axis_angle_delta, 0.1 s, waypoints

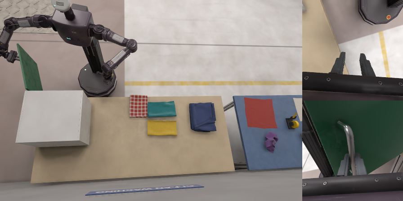R 296 -513 1001, -2 97 -25, 100 2 0, 12. L 371 332 1022, -2 -8 -100, -99 17 0, 33. Base. Camera 1082 691 2686, -34 5 -94, -16 98 10

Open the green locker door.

right position: 0.0 0.0 0.0; rotation: -0.61 0.65 -0.46 0.2; gripper: 5.2
left position: 0.1 0.0 0.0; rotation: -0.52 -0.85 -0.03 0.4; gripper: 3.2
base: 0.0 0.0 0.0
